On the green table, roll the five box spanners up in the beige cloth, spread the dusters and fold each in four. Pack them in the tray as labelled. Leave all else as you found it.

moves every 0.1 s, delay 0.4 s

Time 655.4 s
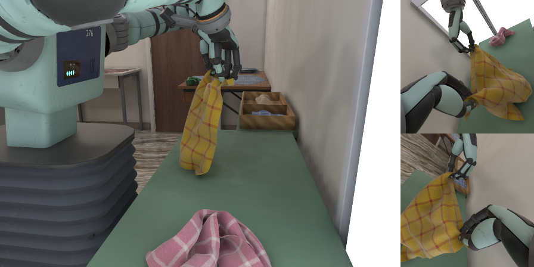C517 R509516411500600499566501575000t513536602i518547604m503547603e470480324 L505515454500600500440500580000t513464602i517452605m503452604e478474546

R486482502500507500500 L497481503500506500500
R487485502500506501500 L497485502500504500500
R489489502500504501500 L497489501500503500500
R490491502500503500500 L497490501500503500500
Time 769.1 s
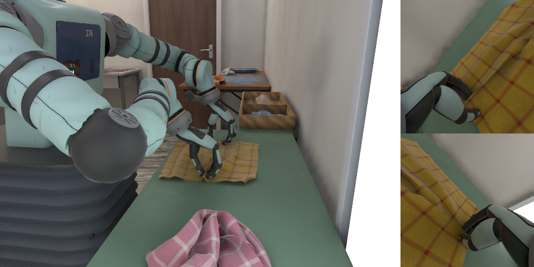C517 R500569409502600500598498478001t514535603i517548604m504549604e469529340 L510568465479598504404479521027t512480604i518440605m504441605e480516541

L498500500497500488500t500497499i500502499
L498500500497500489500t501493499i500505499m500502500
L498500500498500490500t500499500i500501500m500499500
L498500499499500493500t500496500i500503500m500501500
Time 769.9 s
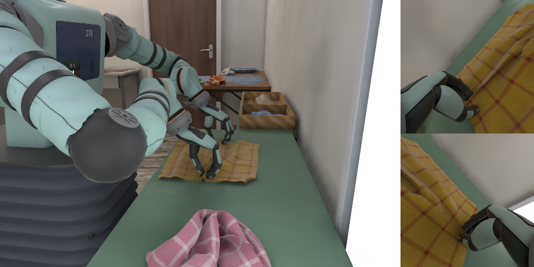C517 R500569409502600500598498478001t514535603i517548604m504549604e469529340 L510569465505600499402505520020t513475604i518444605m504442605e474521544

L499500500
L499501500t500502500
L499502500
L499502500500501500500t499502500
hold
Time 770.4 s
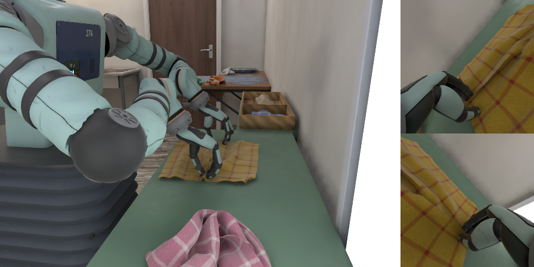C517 R500569409502600500598498478001t514535603i517548604m504549604e469529340 L510569465505600499402505520022t513478604i518443605m504443605e473521544

Lt499501501i500502500m500501501
L500501500t500496500i500504499m500501500
L501501500t501488497i500509498m500504499
L502501499t502478492i499515495m500508497
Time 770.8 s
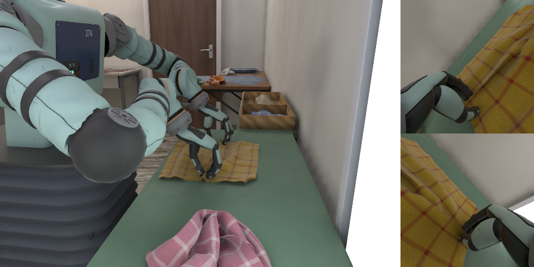C517 R500569409502600500598498478001t514535603i517548604m504549604e469529340 L510569465505600499402505521022t513477604i518443605m504443605e473521544

L502501499t502477490i499515494m500509497
L501500499t502483493i500511496
L501500499t502484493i500513495m500505499
L501501499
L501501500t501487494i499513495m500504499
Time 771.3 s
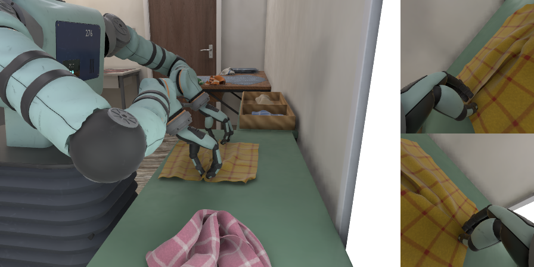C517 R500569409502600500598498478001t514535603i517548604m504549604e469529340 L511570465505600499402505521002t514465601i517452603m504448603e473521544

Lt500491497i499511497m500503500
Lt500495499i500508498m500501500
Lt499498500i500506499
Lt499500500i500504499m500500501
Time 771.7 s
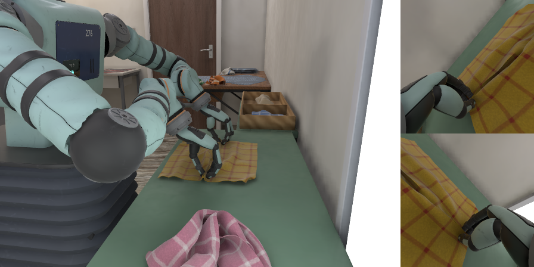C517 R500569409502600500598498478001t514535603i517548604m504549604e469529340 L512570465505600499402505521000t515463601i518451604m503452603e474521544

hold
Lt499496499i500507498m500502499
L499501500t499494498i499508497
Lt500493498m500502499
L499500500i499508497
hold
Li500509497
Lm500503499
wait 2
R499493500500499501500 L499494500501500502500
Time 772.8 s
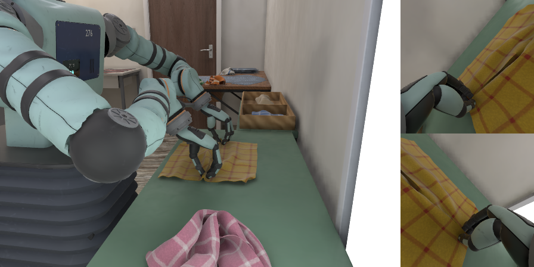C517 R500569409502600500598498478001t514535603i517548604m504549604e469529340 L512569465505600499402505521000t515464602i517451605m503452604e474521544

R500486500500498502500 L500487500501500504500
R501482500500498502500 L500483499501500504500t500492497
R500481500500499503500 L499481500501500504500m501503499
R499477500501498504500 L498477500501500505500i500509497
R499474499501497505500 L498473499501500505500
R500473499501497505500 L498472499502500505500
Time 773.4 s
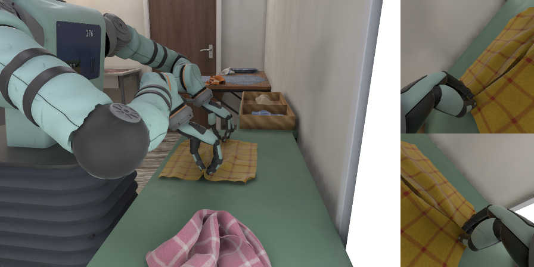C517 R500565409500600500598500480001t514535603i517548604m504549604e471526339 L512565465500600500402500521000t514464602i517452605m503452604e476518544

R500472500501497505500 L498473499502501505500
R499472500501497505500 L498473500501501505500
R499474500501497505500 L498473500501501505500
R498477500500498504500 L496476500501500505500
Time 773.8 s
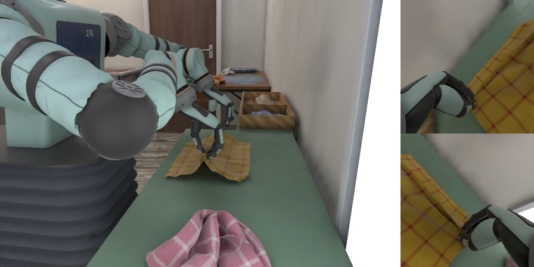C517 R500553409492600501598508485001t514535603i517548604m504549604e474518338 L511553465492600502403492521000t515464602i518452605m504453605e480510543

R497480499500499504500 L495481500501500504500
R496482500501499504500 L494482500501500503500
R496482500501498503500e502490500 L494482500501500503500
R496482500500498503500e502490501 L494482500501500503500
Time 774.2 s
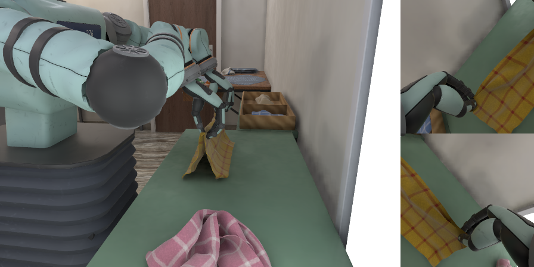C517 R500544409486599501598514488001t514535603i517548604m504549604e477508337 L510544465486599504404485522000t515464602i518452605m504453605e483501543

R496484500500499503500 L494483500500500503500
R498489500 L496489500
hold
hold
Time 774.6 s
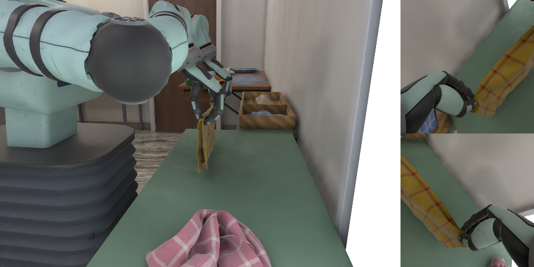C517 R498536409480598502598520491001t514535603i517548604m504549604e478501337 L508536465481598505404481522000t515464602i518452605m504453605e484494543

hold
hold
hold
hold
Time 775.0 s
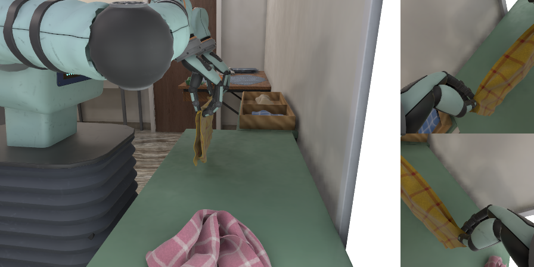C517 R498534410479598502597521491001t514535603i517548604m504549604e479499337 L507534465480598504405479522000t515464602i518452605m504453605e484492543

hold
hold
hold
hold
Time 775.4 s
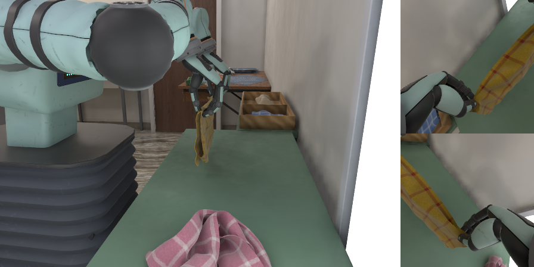C517 R498534410479598502597521491001t514535603i517548604m504549604e479499337 L507534465480598504405479522000t515464602i518452605m504453605e484492543

hold
hold
hold
hold
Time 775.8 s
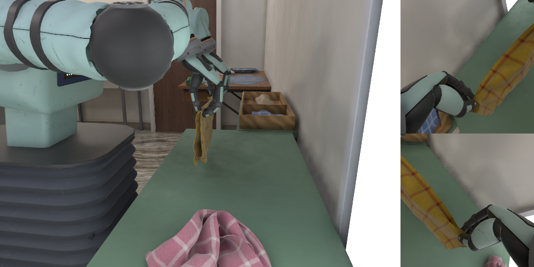C517 R498534410479598502597521491001t513535603i517548604m504549604e479499337 L507534465480598504405479522000t515464602i518452605m504453605e484492543

R500504499 L500503499501500501500
R502509499500499501500 L502508499
R502510499 L503510499500500501500
R502510498500500501500 L503510499500500502500
R502510498501500502500 L503509499
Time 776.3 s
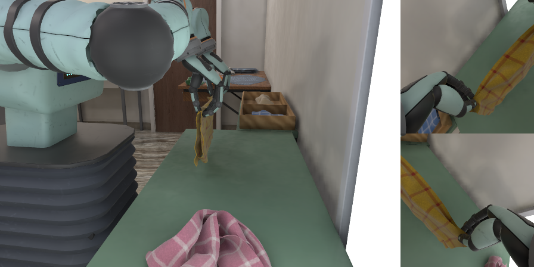C517 R498534409479598502597521491001t513535603i517548604m504549604e479500337 L507535465479598505405478522000t515464602i518452605m504453605e484493542

R503509499 L503509499501500501500
R508507498500500501500e498515502 L508507498
R513504497500500501500 L513504497500500501500
R516503497500500501500 L515502496500500502500
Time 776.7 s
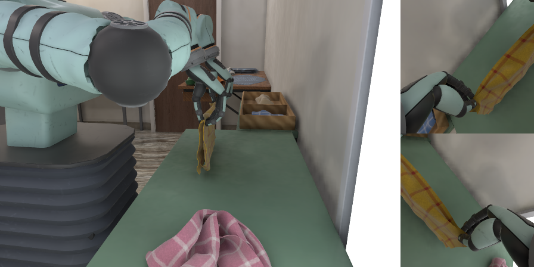C517 R500540409476597502597524492001t513535603i517548604m504549604e477505337 L509540465477597505405476522000t515464602i518452605m504453605e484496542

R516502497500500501500 L516502497
R515503497 L516503497501500501500
R515503497500500501500 L515502497
R515504497 L515503497500500500500
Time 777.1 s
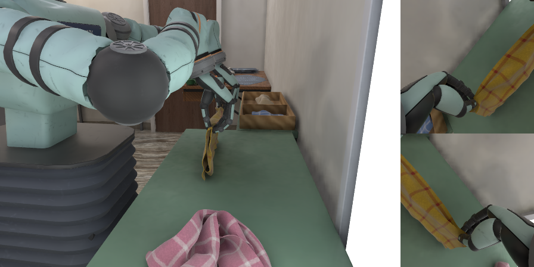C517 R507543408474597502596526492001t513535603i517548604m504549604e477510338 L516543464474596506406473522000t515464602i518452605m504453605e486499539

R515505497501500501500e498512506 L515505497500500501500
R515505497e498512507 L515506497
R515506497500500501500e500509507 L515506497500500501500
R514506497500500501500e501508507 L514506497
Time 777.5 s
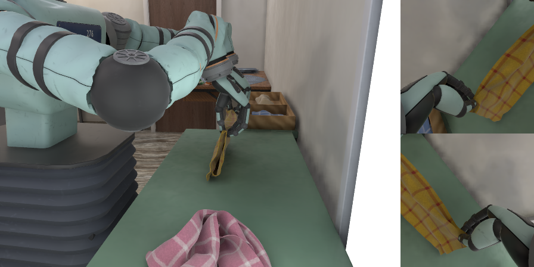C517 R513545407472596502596528492001t513535603i517548604m504549604e477512339 L522545463473596507406472521000t515465602i518452605m504453605e489501536

R515506497 L515506497501500501500
R515508497500500501500 L515507497
R515510497 L515509497500500501500
R515511497500500500500 L515511497
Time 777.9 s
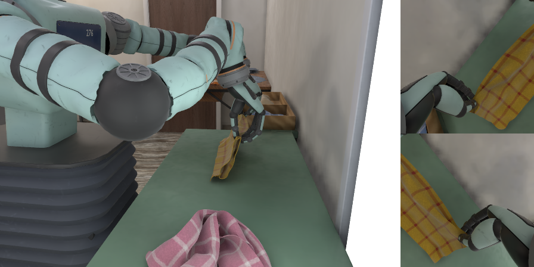C517 R520548406469595502595531492001t513535603i517548604m504549604e477516342 L529548462470595507407469521000t515465602i518452605m504453605e491504533

R514511498500500501500 L515511497500500500500
R514511498 L515511497501500501500
R515510497501500500500 L514511497
R513509497 L512509497
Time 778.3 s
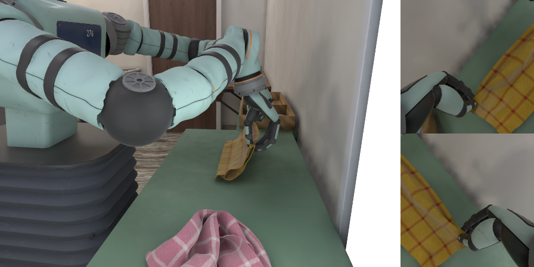C517 R528553405468595502594532492001t513535603i517548604m504549604e477519345 L537553461468594508408467521000t515465602i518452605m504453604e493508528

R509509497 L510508498
R508509498 L508508499
R508508498 L508508498
R508508498 L509509498
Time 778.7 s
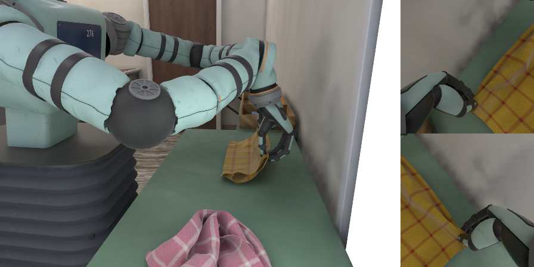C517 R535559404466594503594534493001t513535603i517548604m504549604e478521349 L544559459466594508409465521000t515465602i518452605m504453604e495511523

R509508499 L509509498
R508508499 L508508498
R507508498 L507507499
L503504499
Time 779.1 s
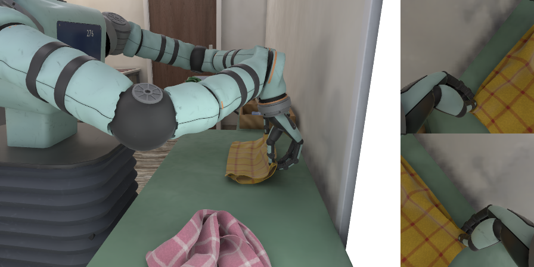C517 R539563403466594503594534493001t513535603i517548604m504549604e478522351 L548563459466594508409465521000t515465602i518452605m504453604e496513520

R500500499
hold
hold
hold
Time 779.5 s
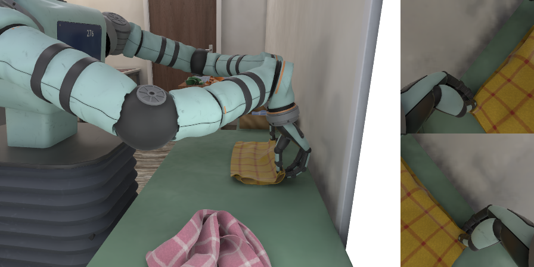C517 R542566403466594503594534493001t513535603i517548604m504549604e478523354 L551567459467594508409466521000t515465602i518452605m504453604e496515517

hold
hold
R499498500499501498500 L500498499499500498500
R500498500499501497500t501508497i500493498 L500499499499500497500
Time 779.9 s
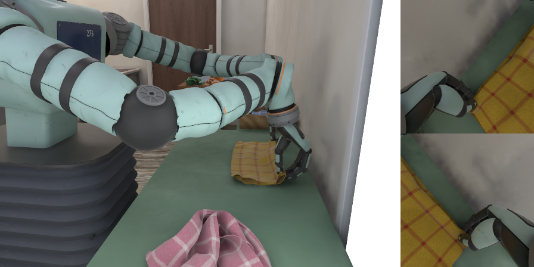C517 R542566402466594503594534493001t513535603i517548604m504549604e478523354 L551566459467594508408466521000t515465602i518452605m504453604e496515517

R501499500500500496500t501507497 L500499499499500496500t499495498i499507497m500502499
R501500500500500495500t501506498i500494498m500498499 L501499499499500495500t498502501i499501499m500498500
R500499499499500495500t500504499i500496499m500499500 L501499498498500495500t498507502i500497500m500496501e497507500
R500499499499500496500t500497501i500502500m500502501 L501499498498500496500t498509502i500495501m500495501
R501499500500500496500t499492502i500505501m500504501 L500499499499500496500i500495501
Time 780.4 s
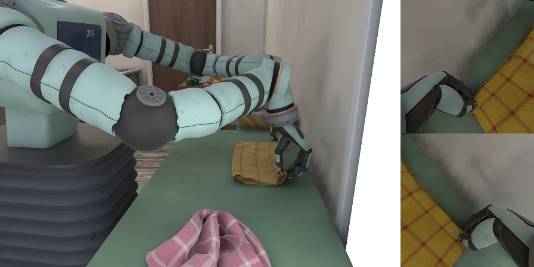C517 R543566402469595502595531491001t513535603i518548605m504549604e478524353 L552567458470595507407469521000t515465602i518452605m504453604e495516518

R501499499500500496500 L501499499499500495500
R501499499500501495500t500492501i500505501m500504501 L501499499499500495500t500504500i500497500m500497500
R500499500500501495500t500497500i500502500m500502500 L500499499499500496500t500502500i500499500m500498500
R500499499499500496500t500495500i500504500m500504500 L500498499499500496500t500504500i500497500m500496500
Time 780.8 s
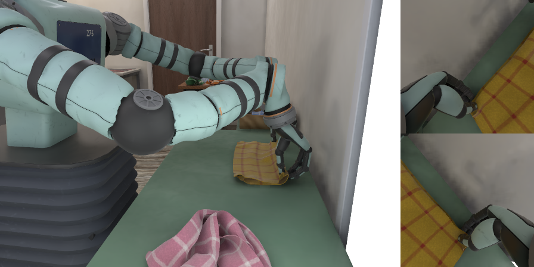C517 R544567402476597502597524491004t513533603i518548605m504550605e477525352 L553567458476597505406476522010t513472604i518449605m504449605e494518519

R500498499499500496500t500499500i500501500m500501500 L500498499499500495500t500502500m500498500
R500498500500500495500t500495500i500505500m500504500 L500499500499500495500t500504500i500496500m500496500
R500498499500500495500 L500498500499500496500
R499493499500500495500t500497500i500503500 L499492499499500496500
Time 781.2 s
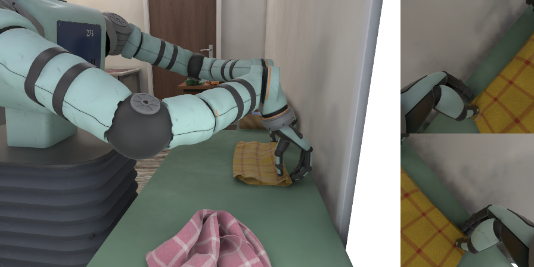C517 R545567402483598501598517490016t513525605i518554606m504554605e476526351 L554567457483598504404483522017t512475604i518446606m504446605e493519521

R498487500500500496500 L498487500499500495500
R497484500499500496500 L497485500499500495500
R497485500499500495500 L497484500499500496500
R497485500500500495500 L497484500499500496500
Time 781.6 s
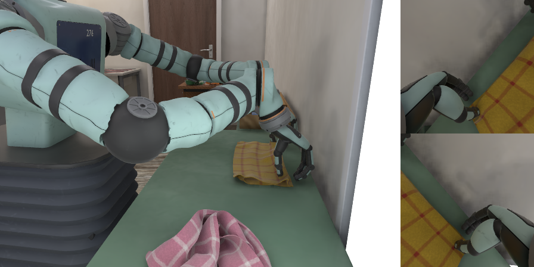C517 R546567402490599501599510490025t512521605i518558606m504558605e475527349 L554567457490599502403489522024t512479604i518442606m504442605e492520522

R497486500500500496500 L497486500499500496500
R498491500 L498491500
hold
R499498500
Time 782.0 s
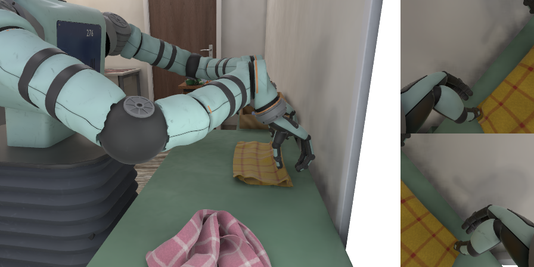C517 R545560402498600500600502490026t512520605i518559606m504558605e474526347 L554560457498600500403498523025t512480604i518442606m504441605e491518525

hold
R497497498500499500500 L498498499500501499500t501502500i500498500m500498500
R491492493500497499500 L494495496500508499500
R484486488500496499500 L491493493500514500500
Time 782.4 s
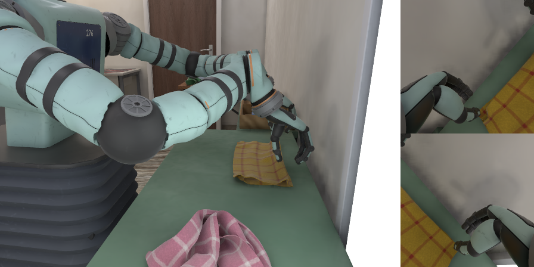C517 R545558402499600500600501490026t512520605i518559606m504558605e474525347 L554558458499600500403500523025t512480604i518442606m504441605e491518526

R481483487500496500500 L490493492500517500500t500503500i500497500m500498500
R481483486500495501500 L490493492500518500500i500498500
R481484486500495501500 L490493492500517500500t500504500i500497500m500497500
R482484486500496500500 L490493492500517500500t500502500
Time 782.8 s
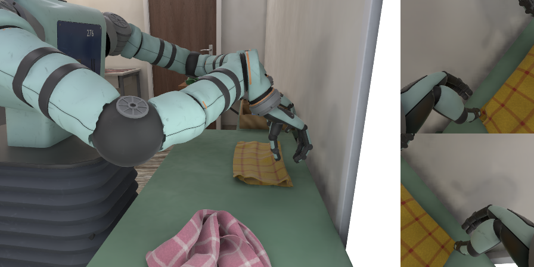C517 R541555400501600500600499494026t512520605i518559606m504558605e473525343 L552557456500600500406500533028t513481604i518440606m504440605e490517527

R482483486500495500500 L490493492500518500500t500503500i500497500m500497500
R481483486500495501500t500499500i500501500m500501500 L490493492500517500500
R479484484500496501500 L491497491500517500500t500504500i500496500m500496500
R477484481500496500500m500502500 L492500489500518500500t500502500i500498500m500498500
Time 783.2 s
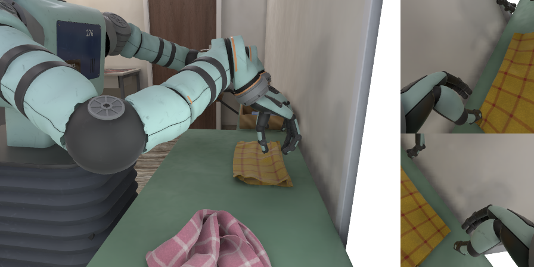C517 R533547393501600500600499502026t512520605i518559606m504558605e468523334 L547554452500600500420500561035t513485604i518437606m504437606e490516529

R476484480500496500500t500499500 L492502488500518500500t500504500i500497500m500497500
R476484480500496501500t500498500i500501500 L492502488500517500500t500502500
R477484481500495501500 L493502488500517500500t500504500i500496500m500496500
R477484481500495501500i500502500m500501500 L492502488500518500500t500502500i500498500m500498500
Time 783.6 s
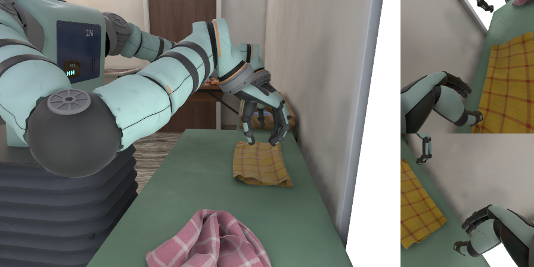C517 R525542387501600500600499508028t512520605i518559606m504559605e462520324 L544554449500600500437500578042t513488604i518433606m504433606e490515528

R477484481500496501500 L492502489500518500500t500504500i500496500m500496500
R476485481500496501500t501498500m500502500 L492502489500517500500t500502500i500498500m500498500
R476485481500496501500e476489483 L493502489500517500500t500504500i500496500m500496500
R477484481500496501500i500501500 L493502488500517500500i500498500m500498500
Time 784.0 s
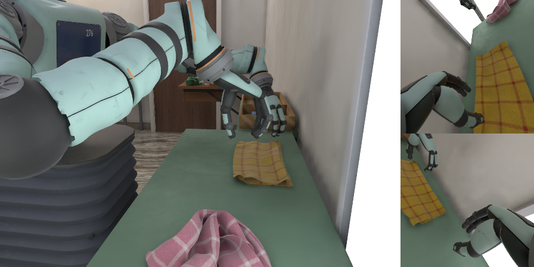C517 R513534377501600500599499516031t512518605i518561606m504561605e454514314 L541556442501600500464500593048t512491604i518430606m504430606e492517525

R477484481500496501500t500499500m500501500 L492502489500517500500t500504500i500497500m500497500
R477484480500496500500t500499500i500502500m500501500 L492503489500518500500
R477484481500496500500 L492503489500518500500t500504500i500496500m500496500
R478485483500496501500t500499500 L493501490500516500500
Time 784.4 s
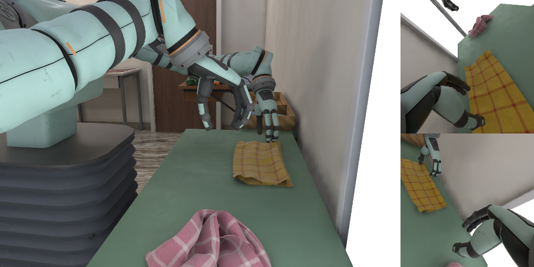C517 R505529369501600500598499521033t513516605i518562606m504562605e442508305 L538557438501600500487500599055t512495604i518426606m504426606e494518519

R486490490 L495500494500509500500
R495496497 L498500498500503500500
hold
hold
